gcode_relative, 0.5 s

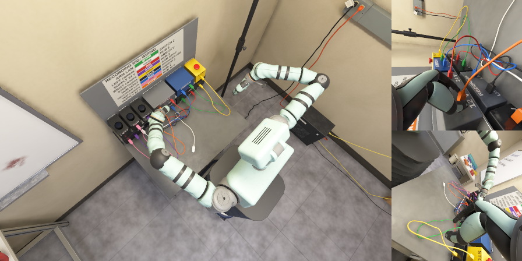R 360 -336 238, 20 -5 -98, 23 97 0, 13, tips 13 21 104, 13 57 105, 6 37 62. L 641 28 143, 57 -4 -82, 8 100 0, 13, tips 13 -22 104, 13 -58 105, 5 -37 59. Base. Camera 161 348 1304, 19 -29 -94, -74 -67 6

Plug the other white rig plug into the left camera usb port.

T1 G91 G1 X0.0 Y0.0 Z0.0 A0.0 B0.0 C0.0 S12.4
T2 G91 G1 X-40.3 Y0.4 Z16.0 A0.1 B-0.1 C10.1 S12.3
T2 M100 (middle) 0.0 0.5 1.0
